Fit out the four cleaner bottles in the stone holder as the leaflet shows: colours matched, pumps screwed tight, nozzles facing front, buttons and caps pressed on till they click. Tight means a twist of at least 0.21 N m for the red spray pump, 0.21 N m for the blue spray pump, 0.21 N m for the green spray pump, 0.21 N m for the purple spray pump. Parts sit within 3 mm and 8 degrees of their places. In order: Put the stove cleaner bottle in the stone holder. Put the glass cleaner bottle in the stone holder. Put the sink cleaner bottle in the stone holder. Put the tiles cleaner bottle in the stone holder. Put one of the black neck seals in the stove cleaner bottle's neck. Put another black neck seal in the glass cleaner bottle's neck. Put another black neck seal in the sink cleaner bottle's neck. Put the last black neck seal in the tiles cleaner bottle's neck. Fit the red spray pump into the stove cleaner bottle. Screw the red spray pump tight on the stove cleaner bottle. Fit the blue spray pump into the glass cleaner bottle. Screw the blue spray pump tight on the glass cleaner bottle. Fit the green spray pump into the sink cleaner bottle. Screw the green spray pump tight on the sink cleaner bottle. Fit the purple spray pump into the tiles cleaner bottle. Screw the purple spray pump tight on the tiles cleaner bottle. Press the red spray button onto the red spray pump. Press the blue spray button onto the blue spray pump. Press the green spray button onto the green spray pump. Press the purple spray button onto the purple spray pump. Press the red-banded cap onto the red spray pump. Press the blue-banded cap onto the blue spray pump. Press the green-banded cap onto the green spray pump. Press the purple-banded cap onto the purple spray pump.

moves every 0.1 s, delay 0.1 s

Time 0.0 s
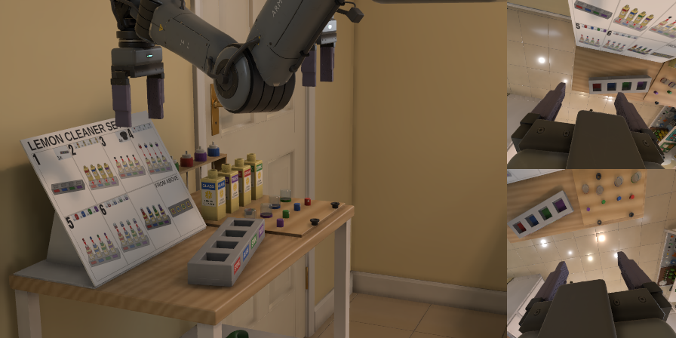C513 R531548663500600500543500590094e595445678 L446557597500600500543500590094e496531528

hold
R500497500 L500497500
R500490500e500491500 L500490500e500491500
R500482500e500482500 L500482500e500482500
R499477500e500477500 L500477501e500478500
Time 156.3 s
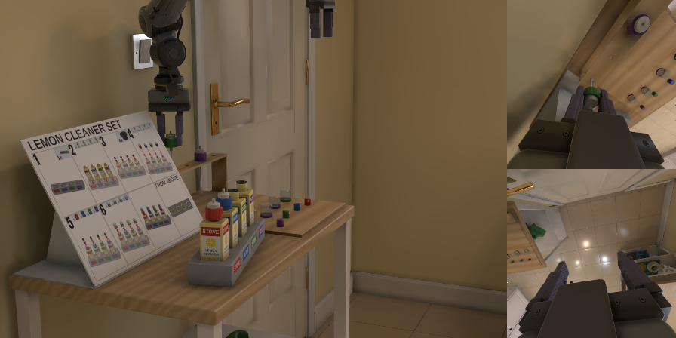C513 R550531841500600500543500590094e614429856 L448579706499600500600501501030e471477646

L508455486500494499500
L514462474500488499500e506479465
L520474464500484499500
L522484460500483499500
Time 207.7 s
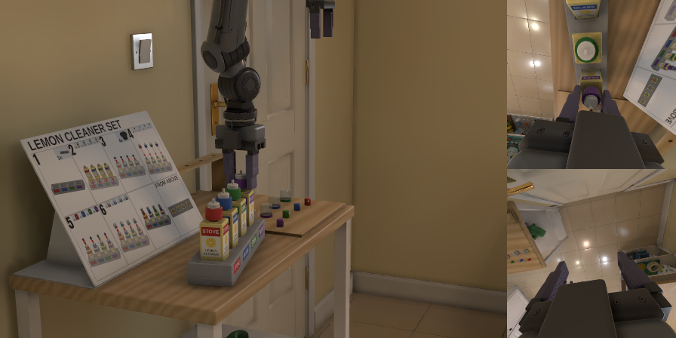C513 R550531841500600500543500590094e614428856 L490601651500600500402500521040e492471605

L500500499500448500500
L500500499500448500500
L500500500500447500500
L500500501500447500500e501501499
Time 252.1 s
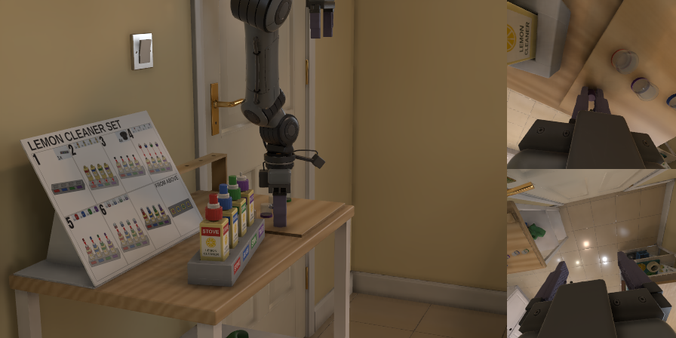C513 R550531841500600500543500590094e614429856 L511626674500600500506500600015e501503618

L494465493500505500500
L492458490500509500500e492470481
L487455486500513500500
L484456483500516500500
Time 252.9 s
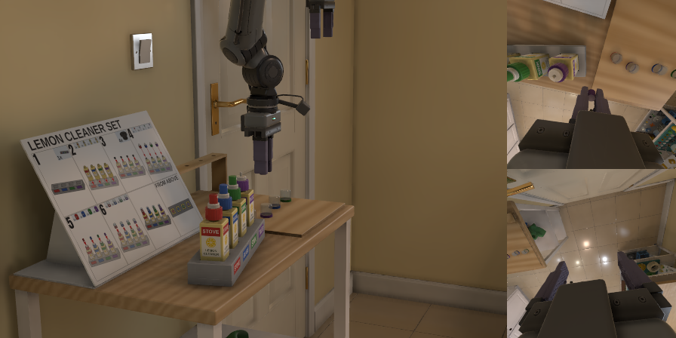C513 R550532841500600500543500590094e614429856 L499590661500600500548500588015e499476601

L482473480500518500500
L483478481500518500500
L486487483500516500500
L487497486500513500500
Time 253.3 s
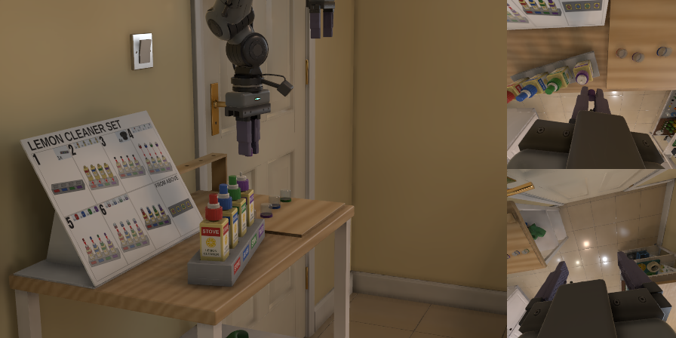C513 R550531841500600500543500590094e614429856 L492582653500600500568500573015e502466595

L492508491499508500500
L496514496500504500500
L499511499500502500500
hold
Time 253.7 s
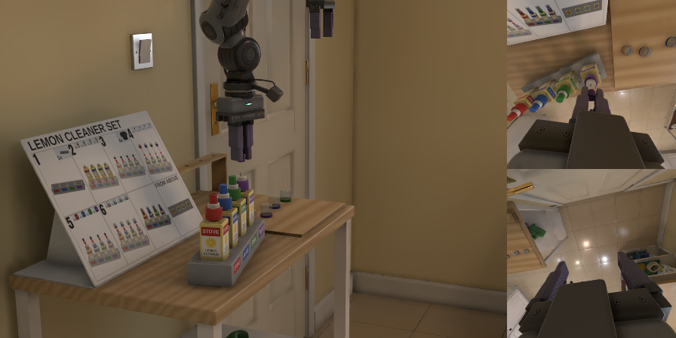C513 R550531841500600500543500590094e614428856 L490587651500600500573500568015e502467595

hold
hold
L499506500
L499512500
L500513501
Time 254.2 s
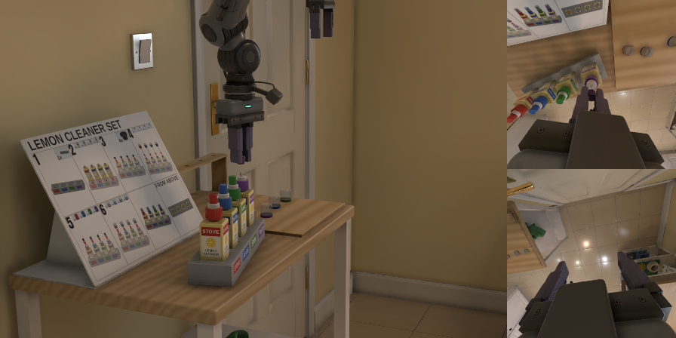C513 R550531841500600500543500590094e614428856 L490589651500600500573500569015e501469596

L500510500
L500507499
L500506500
L500507500
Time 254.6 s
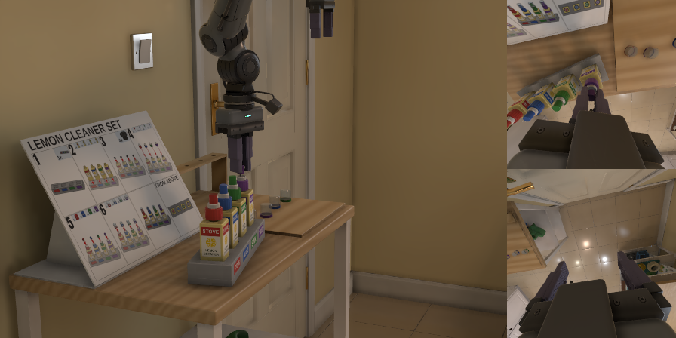C513 R550531841500600500543500590094e614428856 L490592651500600500573500569015e501471597

L500508500
hold
hold
L500502500
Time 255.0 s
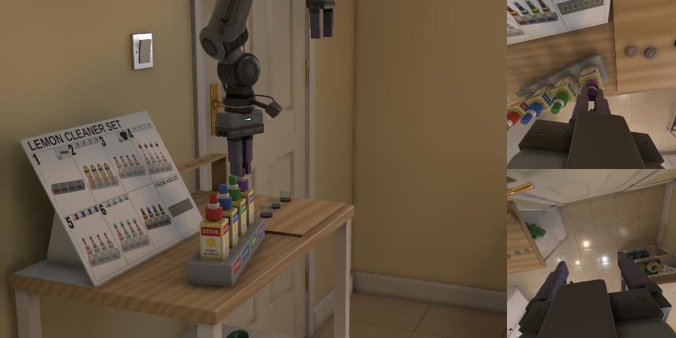C513 R550532841500600500543500590094e614428856 L490593651500600500573500569015e501472598

L500501500500500500511
hold
hold
hold
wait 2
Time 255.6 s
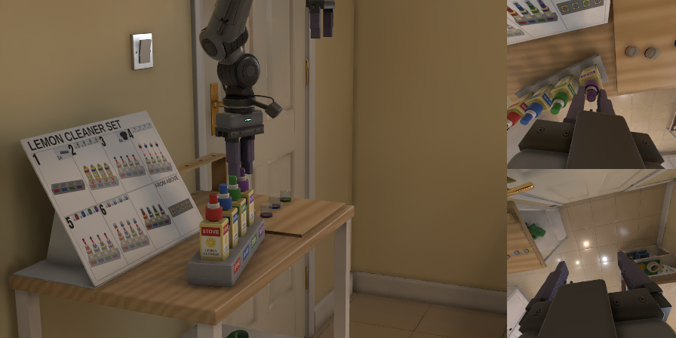C513 R550531841500600500543500590094e614429856 L490594651500600500573500569026e501472598

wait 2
L500489500
L500478502
L501474510
L502477521500501500516
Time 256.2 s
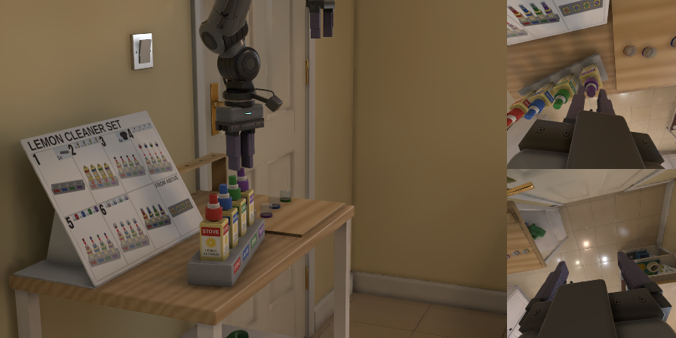C513 R550532841500600500543500590094e614429856 L490587652500600500573500569026e501468596

L504493533500502500500e485513515
L504511542e478527526
L505524544500502500500
L505532540500502500500
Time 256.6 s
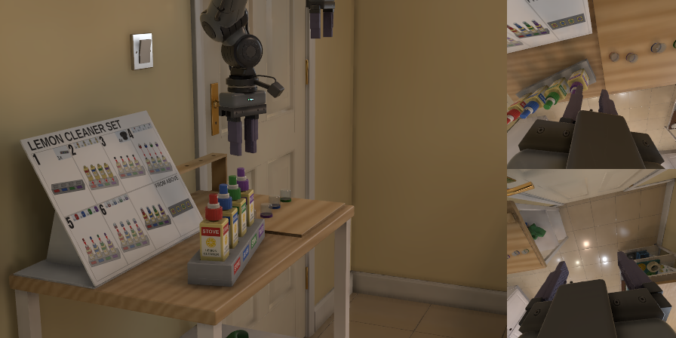C513 R550531841500600500543500590094e614428856 L492589670500600500575500567042e494478606

L504538533
L503542527500501500500
L502543519
L502541512e500523521
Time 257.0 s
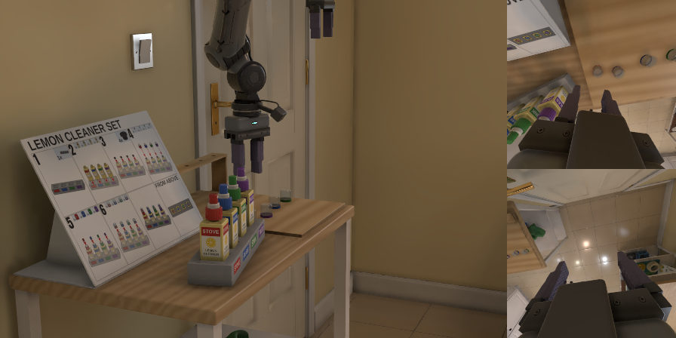C513 R550531841500600500543500590094e614428856 L494604681500600500576500565042e491494620

L501532505e500516515
L500522502
L500511500
hold
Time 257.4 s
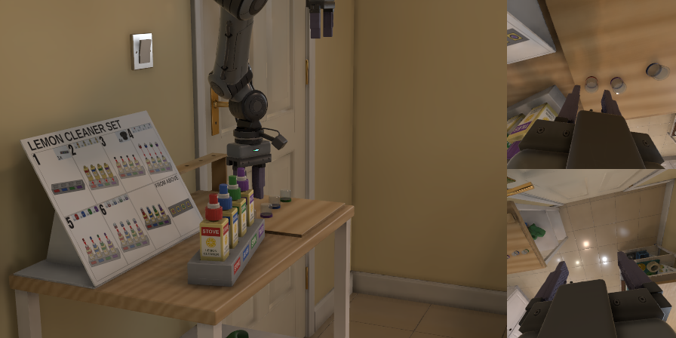C513 R550531841500600500543500590094e614429856 L494617683500600500576500566042e492499625

hold
L499510500
L500521500
L501522501
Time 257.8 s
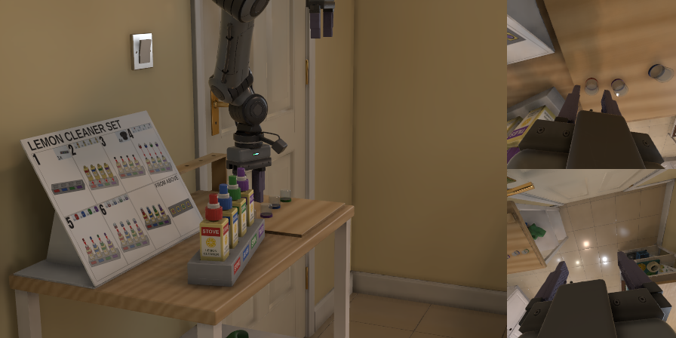C513 R550532841500600500543500590094e614429856 L494621683500600500576500565042e493501626

L500516500
L499509500
hold
L500500500
